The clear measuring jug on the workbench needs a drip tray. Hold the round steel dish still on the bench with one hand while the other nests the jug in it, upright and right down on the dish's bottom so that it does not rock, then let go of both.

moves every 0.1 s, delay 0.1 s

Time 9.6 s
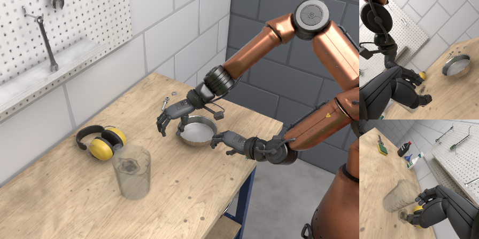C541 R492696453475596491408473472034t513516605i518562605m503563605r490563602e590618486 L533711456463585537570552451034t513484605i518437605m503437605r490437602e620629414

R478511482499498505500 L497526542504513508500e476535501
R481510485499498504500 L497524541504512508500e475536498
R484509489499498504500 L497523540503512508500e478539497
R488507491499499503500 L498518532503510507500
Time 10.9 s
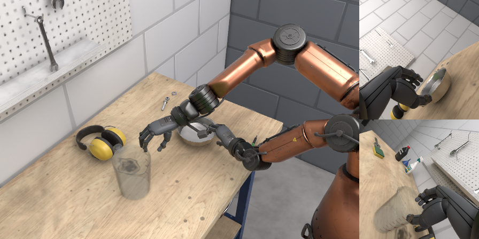C541 R479703444466593488412464470033t513516605i518562605m503562605r490562602e581640490 L531728485461574555543567440034t513483605i518437605m503438605r490437602e605658414

R497521498t500505500m500495500r500495500 L496519509t500495500i500505500m500505500r500505500
R498522498t500505500i500496500m500495500r500494500e497528504 L495520508t500496500i500505500m500505500r500505500
R499520499t500504500i500496500m500495500r500494500e499525504 L495517506t500496500i500505500m500505500r500505500
R499516500t500504500m500495500r500494500 L496513506t500496500i500505500m500505500r500505500
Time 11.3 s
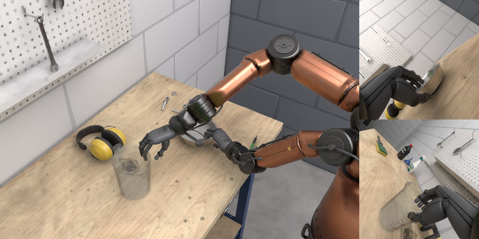C541 R478713444467593488412464469020t513523605i518556605m503555605r490554602e579651491 L529737489461574555543567440021t513477605i518444606m504444605r490444602e602671412

R499509499t500504500i500496500m500495500r500494500 L498508503t500496500i500501500m499500500r500501500
Rt500505500i500496500m500495500r500494500 L500505500t500495500m500498500
Rt500505500m500495500r500496500 Lt500495500
Rt500505500i500496500m500495500r500500499 Lt500495500r500502499
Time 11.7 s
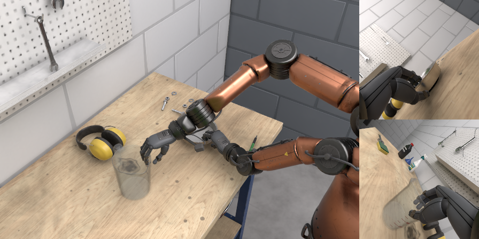C541 R478716444466593488412464469011t513527605i518552605m503550605r489549603e578654491 L529739490461574555543567440016t513473605i518445606m503445605r489443603e602675410

Rt500505500i500496500m500495500 Lt500495500
Rt500505500i500496500m500495500 Lt500495500
Rt500505500i500496500m500495500r500501500 Lt500495500
Rt500503500i500496501m500500499 Lt500495500r500501500
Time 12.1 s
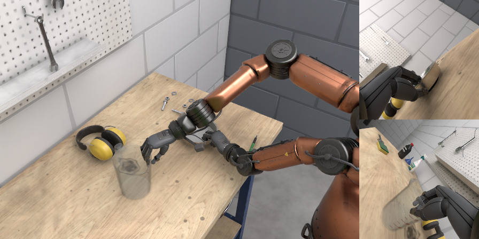C541 R478716444466593488412464469002t513532605i518549605m503545606r489550602e578653491 L529739490461574555543567439011t513467605i518445606m503444605r489443603e602675410

Rt500504499i500499500m500498499 Lt500497499i500504499m500502500
Rt500508497i500497498m500497498 Lt500493497i500507498m500503499r500502499
Rt501511496i500495497m500495498r500499500 Lt501491496i500508498m500505499r500503499
hold
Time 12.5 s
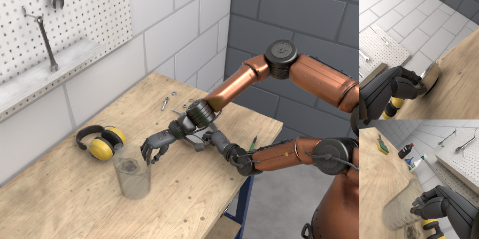C541 R478716444467593488412464469000t513534605i518548605m503545606r489550602e578653491 L529739490461574555543567440000t513461603i518448605m504448604r489444602e602675410

Rt501510496i499494498m501494498 Lt500495498
Rr500499500
hold
R500498500
hold
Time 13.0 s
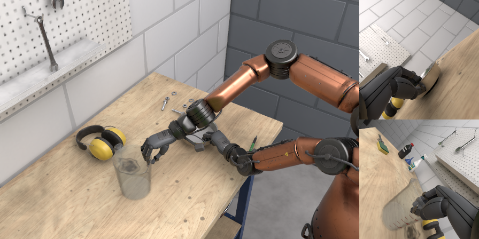C541 R478716444466593488412464469000t513534604i517547605m504544606r489549602e578653491 L529739490461574555543567440000t513461603i518448605m503449604r489444602e602675411

hold
hold
R501490500
R502480501
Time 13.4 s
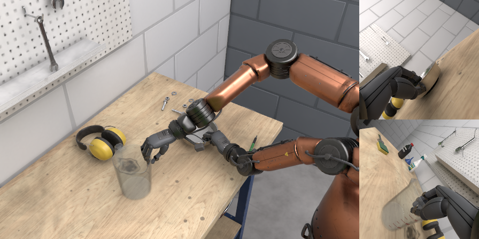C541 R478714444466593488412464469000t513534604i517547605m504544606r489549602e579651491 L529739490461574555543567440000t513461603i518448605m503449604r489445602e602675411

R504472504
R507469507501500499500
R508474508
R507482506e508480499
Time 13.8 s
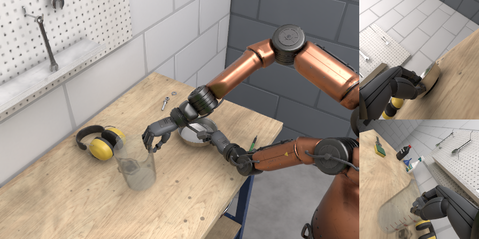C541 R480704446467594489412465469000t513534604i517547605m504544606r489549602e580640490 L529739490461574555543567440000t513461603i518448605m503449604r489445602e602675410

R503491504e505492500
hold
R500499500t499510497r500499500
hold
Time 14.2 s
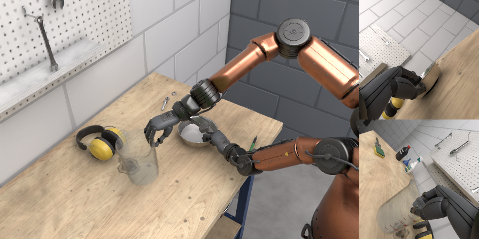C541 R481701448468594489411466469000t513534604i517547605m504544606r489549602e582635489 L529739490461574555543567440000t513461603i518448605m503449604r489445602e602674411

R502499501
R508499507500502501500
R516499515500503501500
R524499525500505502500
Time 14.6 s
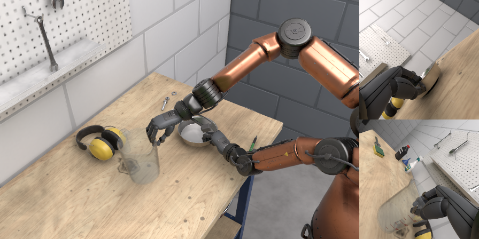C541 R483701450467594489411465470000t513534605i517547605m504544606r489549602e584636491 L529739489461574555543567440000t513461603i518449605m503449604r489445602e602674411

R530498531500506503500
R533499534501506503500m500495497r500498499e541511525
R534499535501506502500e542510521
R534499535500507502500
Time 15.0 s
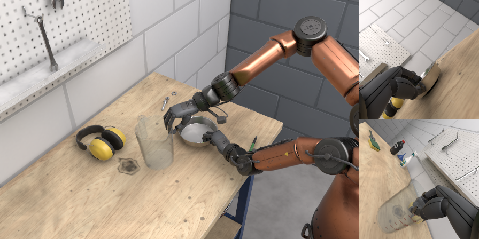C541 R496700464463593493410462478000t513533605i517547605m504544606r489548602e599640502 L529739490461574555543567440000t513461603i518448605m503449604r489445602e602674411

R534499534500507503500
R534499534501506503500
R533500534501506503500
R533499534501507502500e543506505
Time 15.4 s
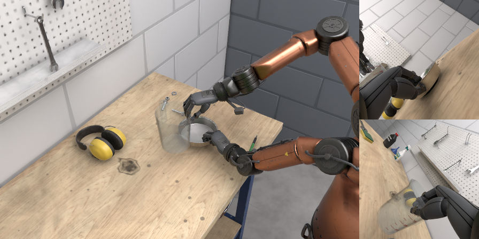C541 R511700480459591498410459487000t513533605i517547605m504544606r489548602e619643508 L529739490461574555543567440000t513461603i518448605m503449604r489445602e602675411

R533499534501507502500
R532499533500506503500
R529499530500505503500
R523499523501504502500
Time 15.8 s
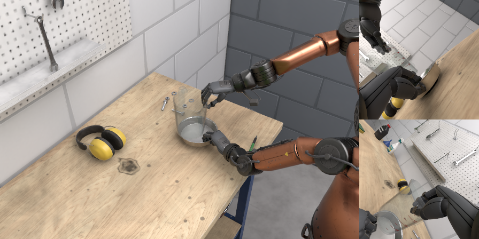C541 R525700495456590503410456496000t513533605i517547605m504544606r489548602e638645509 L529739490461574555543567440000t513461603i518448605m503449604r489445602e602675411

R515499515501503501500
R507499507
hold
hold
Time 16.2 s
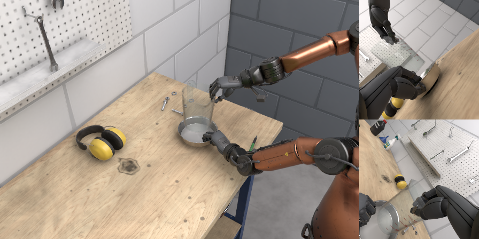C541 R530700501455589505411455498000t513533605i517547605m504544606r489548602e646645508 L529739490461574555543567440000t513461603i518448605m503449604r489445602e602675411

hold
R500507499502501501500
R500515498503501502500
R500519498502500502500
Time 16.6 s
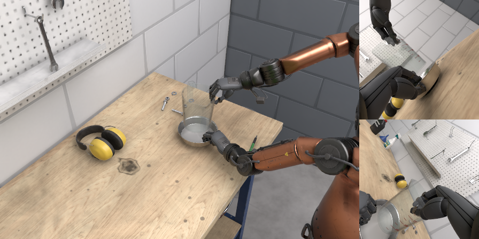C541 R530702501454589507411454498000t513533605i517547605m504544606r489548602e646647508 L529739490461574555543567440000t513461603i518448605m503449604r489445602e602675411

R500519499e503525502
R500517499e501522501
R500513499e501518501
R501510499
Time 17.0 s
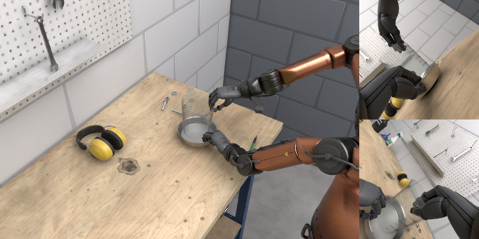C541 R530710501453588508412453498000t513533605i517547605m504544606r489548602e647658509 L529739490461574555543567440000t513461603i518448605m503449604r489445602e602675411

R501508500
R500505500
hold
Lt501496498i499506498
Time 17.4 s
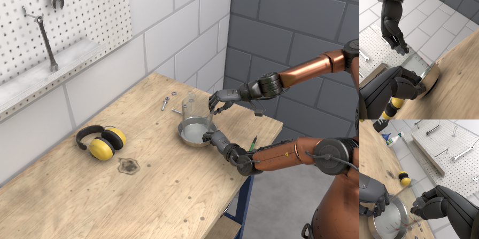C541 R530713501453588508412453498000t513534605i517548605m504544606r489548602e647662509 L529739490461574555543567440000t513461603i518448605m503449604r489445602e602675410

hold
R500503500t499508498i500496499m500496498r501500500
Rt500503499i500499499m500499499r501500500
Rt500499500i500501500m500501500r500501500 Lt500496499
Rt500496500i500503500m500503500r499503500
Rt500494500i500504500m500505500r499504500
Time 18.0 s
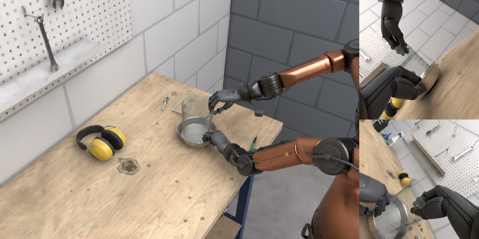C541 R530713501453588508412453498001t513534605i517549605m504545606r490549602e647662509 L529739490461574555543567440000t513461603i517449605m503449604r489445602e602675410

Rt500485499i500513499m500512499r500512500
Rt500488499i500515499m500512499r500508500
Rt500492500i501512500
Ri501500500m500504500
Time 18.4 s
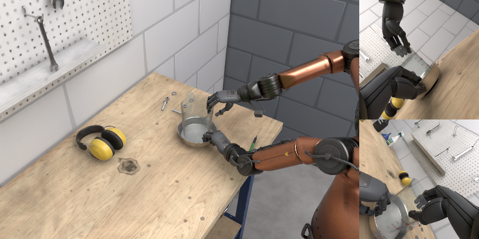C541 R530714501453588508412453498026t513521604i517562605m504557605r489559602e647663509 L529739490461574555543567440000t513461603i517449605m503449604r489445602e602674411

hold
Ri500494500
hold
hold
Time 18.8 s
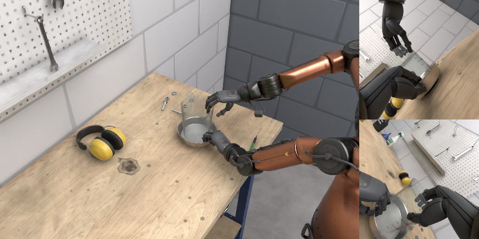C541 R530714501453588508412453498027t513520605i518559605m504559605r489559602e647663509 L529739490461574555543567440000t513461603i517449605m503449604r489445602e602674411

Re498493501
Re495488501
Re494484501
R500499500e494481501
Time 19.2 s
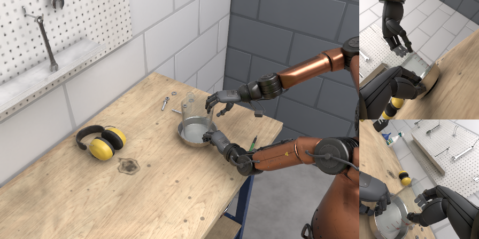C541 R530713501453588508412453498026t513520605i518558605m504559605r489559602e646660510 L529739490461574555543567440000t513461603i517449605m503449604r489445602e602674411

Re492485500
Re494485500
Re492484499
Re491483499
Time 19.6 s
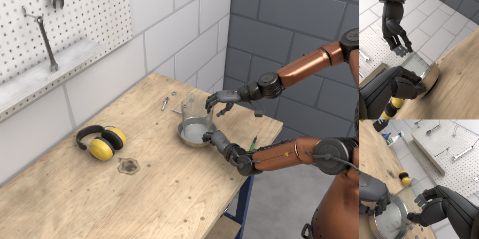C541 R530714501453588508412453498026t513520605i518558605m504559605r489559602e642651510 L529739490461574555543567440000t513461603i517449605m503449604r489445602e602674411

Re492485499
Re492484499
Re490483498
Re489482497
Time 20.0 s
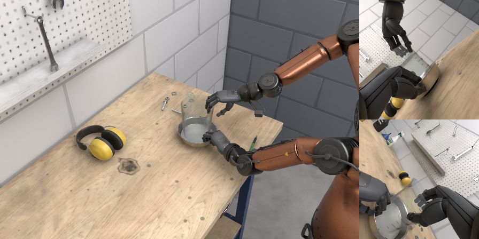C541 R530713501453588508412453498026t513520605i518558605m504559605r489559602e640646509 L529739490461574555543567440000t513461603i517449605m503449604r489445602e602674411

Re489483497
R501499500e488482496
Re486481495
Re484481494
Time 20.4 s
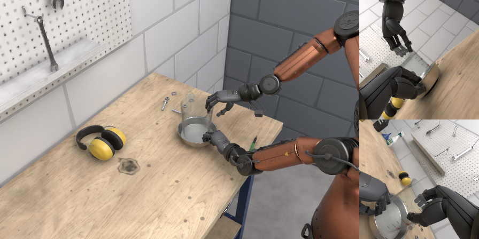C541 R530714501453588508412453498026t513520605i518558605m504559605r489559602e633636507 L529739490461574555543567440000t513461603i517449605m503449604r489445602e602675411

Re481479493
Re479479491
Re478480490
R500499500e477481489
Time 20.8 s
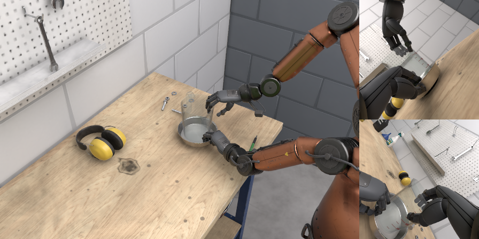C541 R530714501453588508412453498026t513520605i518558605m504559605r489559602e624627503 L529739490461574555543567440000t513461603i517449605m503449604r489445602e602674411

Re477481488
Re476483487
Re477486487
R500497500t500491500i500510500m500509500r500510500e481486487 Lt500497499i500503499r500500501
